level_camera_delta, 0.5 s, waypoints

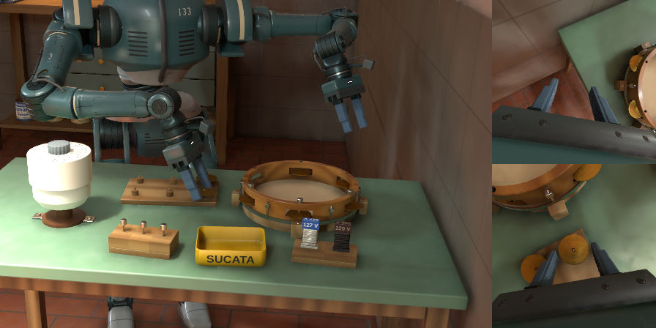R -83 583 1371, 39 91 -12, -27 -1 -96, 58. L 289 491 1593, 33 88 -33, -69 -1 -72, 55. Base. Camera 612, 1 35 94, 100 -3 0

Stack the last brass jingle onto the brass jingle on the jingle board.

R500492500500500500487 L500500501500501500500 B500500500
